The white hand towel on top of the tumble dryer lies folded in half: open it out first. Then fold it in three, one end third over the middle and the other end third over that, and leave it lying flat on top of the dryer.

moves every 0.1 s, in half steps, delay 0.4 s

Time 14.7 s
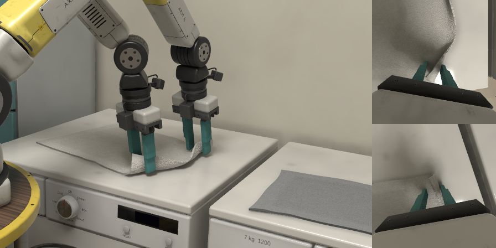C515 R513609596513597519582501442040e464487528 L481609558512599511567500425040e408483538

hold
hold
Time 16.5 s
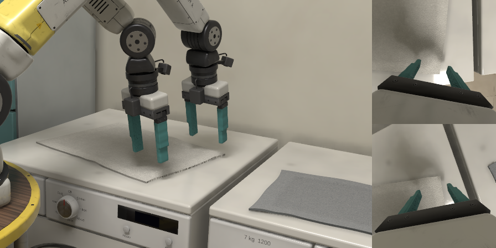C515 R514598597511598517581501442076e463483525 L481598556512599511568500427080e403478536

R417500563494502505500 L423500565498496499500
R419500564494502505500 L423502565498496501495
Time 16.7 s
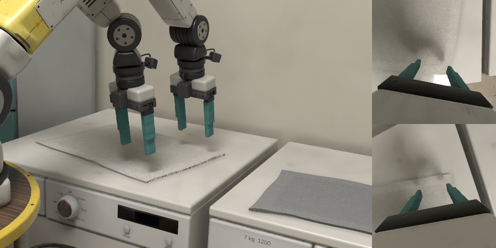C515 R506598603511598514581500441076e458484530 L472598563512599510569499428073e397475540

R419504562495502503500 L423502565499494502500
R420502560495502503495 L423502563500494500500
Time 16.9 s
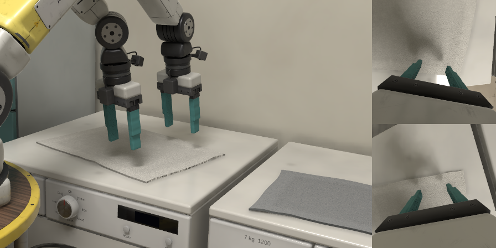C515 R499598609510599512580499440071e456484533 L466598569511599510571499429074e395474541

R420502560495502503500 L425502563498496499500
R422504560495502503500 L425504563498496501496
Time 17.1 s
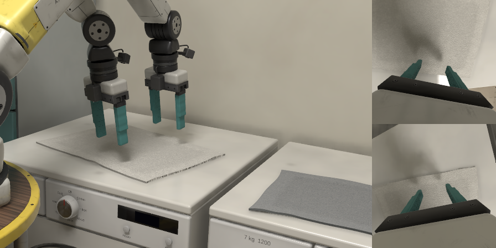C515 R490598616508599510580499440072e452486538 L457598576511599509572498430068e389472545

R422506560494502505500 L425506563499494502500
R424508559494502505497 L428506560500494500500
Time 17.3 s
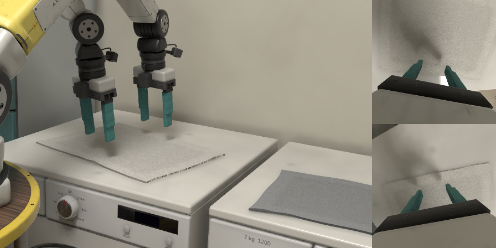C515 R479599624507599507579499439067e446490545 L447599585511599509574498432069e382470550

R430516554 L432514555500496500500
R436522548497500503500 L439522551499496502500
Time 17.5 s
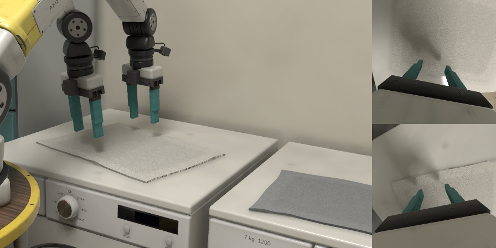C515 R473599629507600505579498438067e444492548 L441599590511599508574498433064e379470552

R448526537497502503500 L452526542499496502500
R460526528498502501500 L464524531500498500497
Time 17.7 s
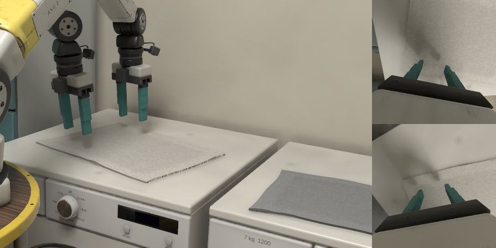C515 R464600636505600503578498438063e440497553 L433600597510599509576498435065e375470555

R477514514 L479514515
hold
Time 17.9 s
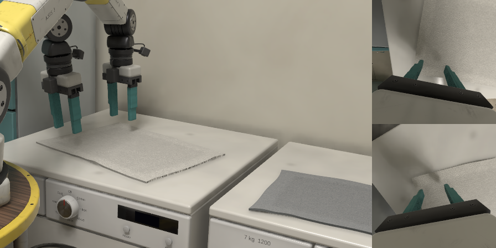C515 R456602641504600501578498438064e436502558 L425602603510599508577497436065e371470559

hold
R501498498
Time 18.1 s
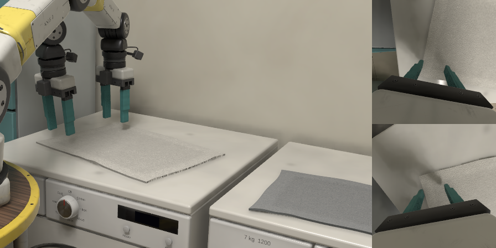C515 R451605645503600500578497437064e433508562 L421605607510599508578497437065e369471562

L501500498500498500500
hold
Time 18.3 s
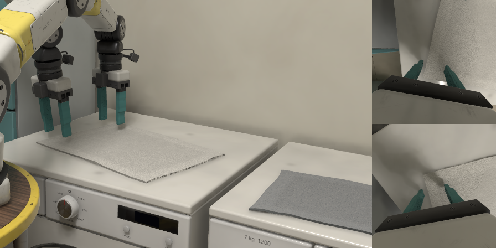C515 R449606647503600499578497437064e432511564 L419606609510599508578497437062e368472564

L499498498
hold
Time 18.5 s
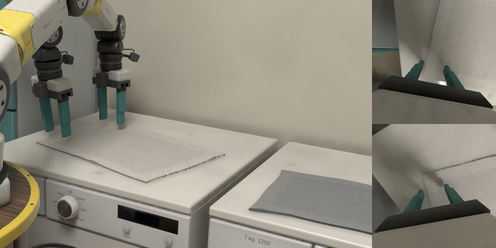C515 R449606647503600500578497437064e432511564 L419606609510599508578497437062e368472564

hold
hold
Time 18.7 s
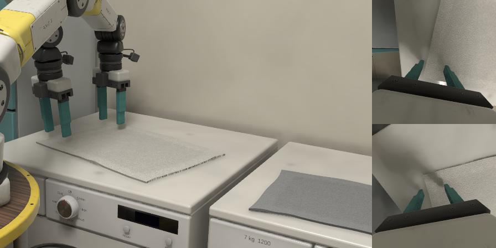C515 R449606647503600500578497437064e432511564 L419606609510599508578497438062e369472564

hold
L502498499
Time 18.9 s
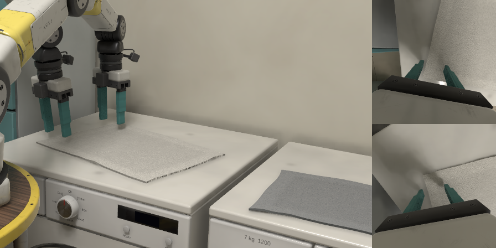C515 R449606647503600500578497437064e432511564 L419606608510599508578497438062e369472564

R501498496
L501500496
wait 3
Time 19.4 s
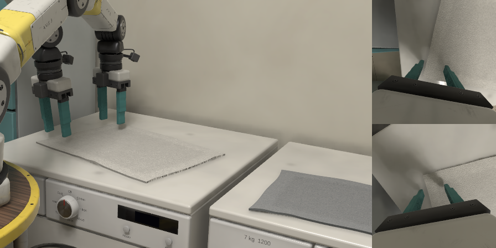C515 R450606647503600500578497437064e432511564 L419606609510599508578497438062e369472564

R499512498 L492510498500502500500
R496522499 L488520499
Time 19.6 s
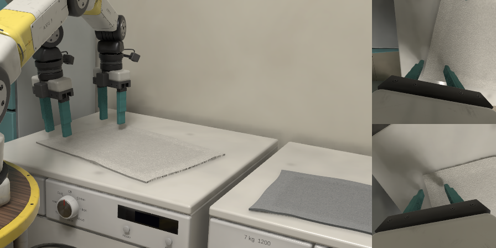C515 R450606647503600500578497437064e432511564 L419606608510599508578497438062e369472564

R497524497498500501500 L490522499498502501500
R499518498498500501486 L494518498498500501488
R501510496500500500500 L501510496500500500500
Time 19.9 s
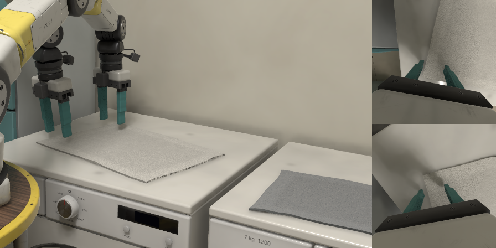C515 R450606647503600500578497437064e432511564 L419606608510599508578497438062e369472564

R504502495502500499473 L504502495502500501475
R507502492 L507500492
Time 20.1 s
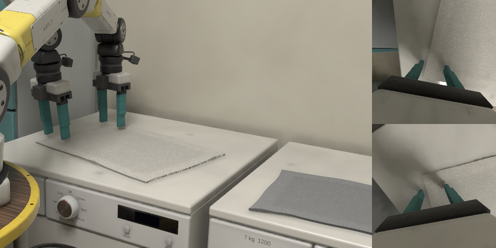C515 R449610647503600500578497437064e432513565 L418609608510599508577497437062e369474566

R510502488500500500461 L509500490500500500490
R510502488 L509500490500500500490
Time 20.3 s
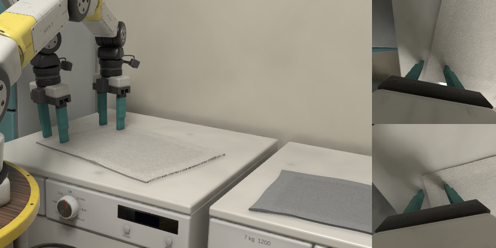C515 R449611647503600498578497437064e432514565 L417611608509599507578497437062e370474566

R510502488499500502490 L510500488500500500490
R513502485500500500490 L512500487500500500490
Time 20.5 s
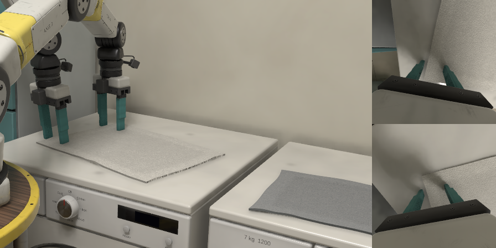C515 R450611646503600499578497437063e432513565 L418611608509599507577497437047e370474566

R513502485500500500493 L515500486
R513502485500500500493 L512500487500500500490
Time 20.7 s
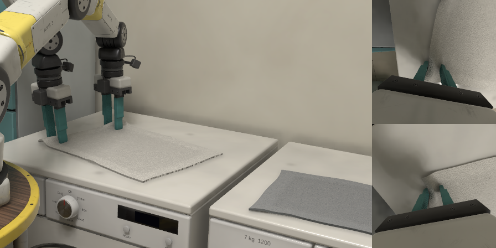C515 R451611645503600499578497437024e433512564 L419611607510599507577497437036e371474566

R510502488 L509500490500500500490
L504500493502500501490
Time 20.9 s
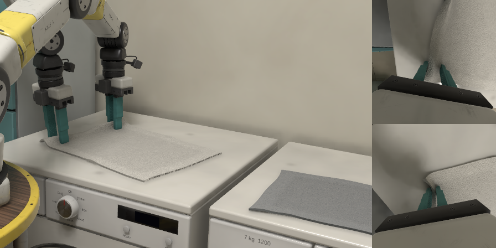C515 R452611645503600499578497437014e433512564 L420611606509599507577497437037e371474565

L501500496502500501490
L498500499500500500492
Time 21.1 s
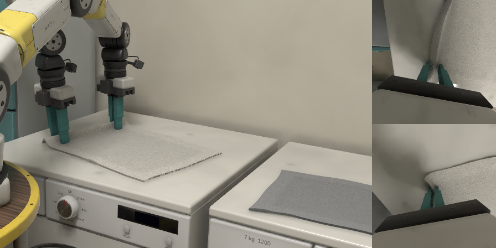C515 R454611643503600499578497437006e434510563 L422611605510599507577497437026e373474565

L498502499500500500492
L498500499500500500492
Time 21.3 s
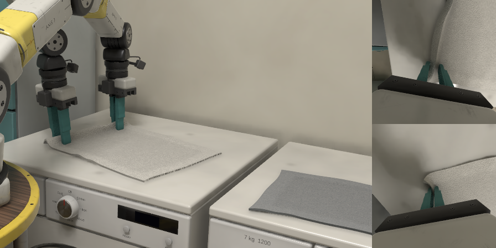C515 R455611643503600499578497437006e435510563 L423611604509599507577497437025e373474564

L499500498
hold
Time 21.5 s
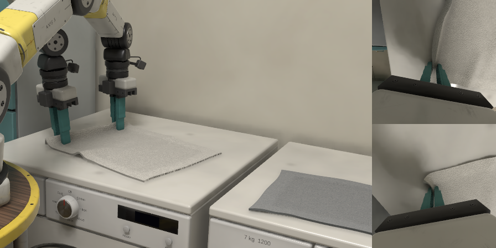C515 R455611642503600499578497437006e435510563 L423611604509599507577497437016e374474564

L499500498500500500495
hold
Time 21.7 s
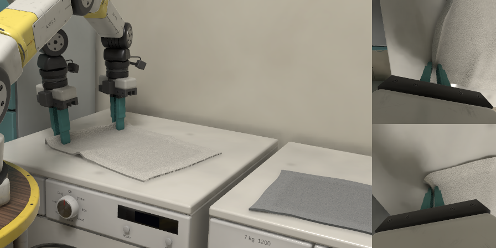C515 R455611642503600499578497437006e435510563 L423611604509599507577497437016e373474564

hold
hold
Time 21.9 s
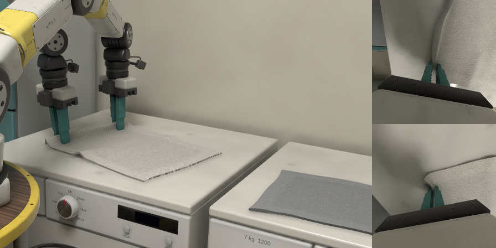C515 R455611642503600499578497437006e435510563 L423611604509599507577497437007e373474564

R507484490 L506482493
R516462482 L515460486
R529444473502502501500 L528444475502502501500
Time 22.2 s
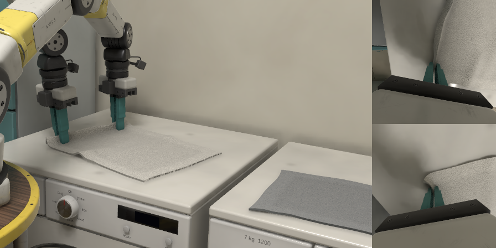C515 R455611642503600499578497437006e435510563 L423611604510599507577497437007e373474564

R539440466 L539442466
R552448457501500502500 L553450455
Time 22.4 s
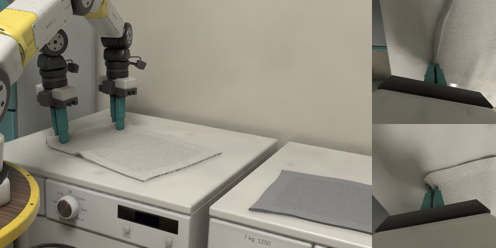C515 R455611642503600499578497437006e435509562 L423610604509599507577497437005e373474563

R561464449 L561464449501502502500
R565488442 L566486444
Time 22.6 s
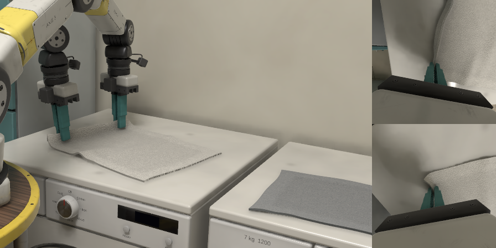C515 R457606640503600499577497437006e437504559 L425605602509599507577497437005e372471560

R565508442501502502500 L566508444
R558530450 L558532450500502500500
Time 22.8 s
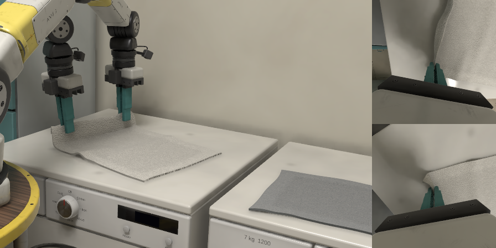C515 R461601638503600500577498436006e438502557 L429601599509599507577498436005e372470557

R545544459e539514488 L547544460
R529546473 L529546473502502501500
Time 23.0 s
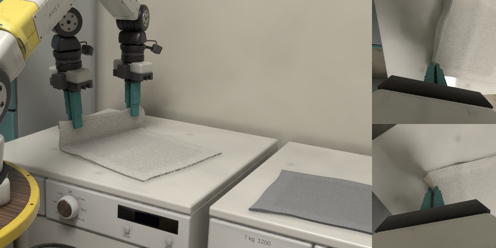C515 R469597631502600500577499436006e443496551 L437596593508599508576499436005e377469552

R517536484500500500534 L517538484502502501535
R507520492 L509522490
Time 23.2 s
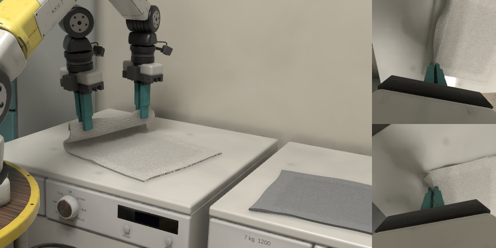C515 R475598626501600501577500436006e446495549 L443597588508599508577499436005e380470551

R502506494
L499498498
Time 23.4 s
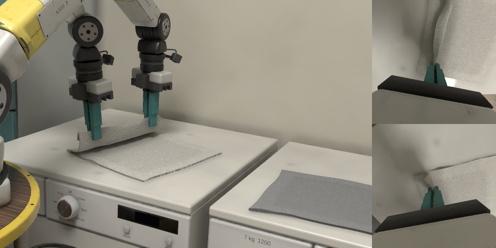C515 R481604621500600501577500436006e451496548 L449604583507599508576500435005e389474550

R499498498
hold
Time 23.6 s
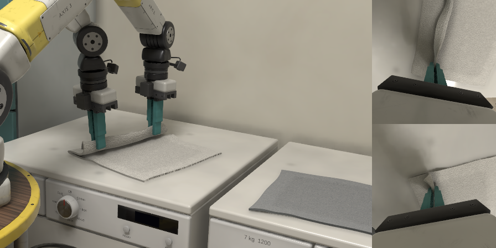C515 R483607620500600501577500436006e452497548 L451607582507599509576501435005e391475550

hold
R498498499
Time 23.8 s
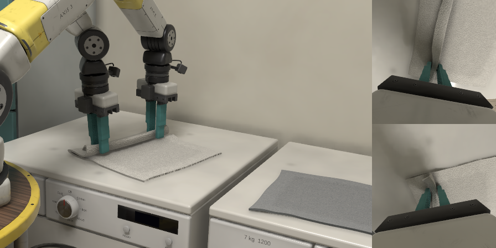C515 R483608620500600501577500436034e452498548 L451608582507599509576501435030e391476550

hold
hold
